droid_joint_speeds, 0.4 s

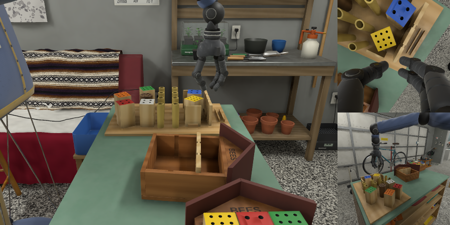R joints 112 5 -118 73 -72 28 135, 888 63 1009, -1 0 -100, 92 38 -1, 22, tips 0 -23 177, 15 22 178, -15 21 178. Torso joints 663. Base. Camera 719 -958 1319, 1 92 -38, 100 -1 0

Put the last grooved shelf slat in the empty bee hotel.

[-0.10, -0.19, 0.11, -0.29, -0.16, -0.03, 0.59, 0.85, 0.000, 0.000, 0.000, 0.000, 0.000, 0.000, 0.000, 0.000, 0.000, -0.001, 0.000, 0.000, 0.000]
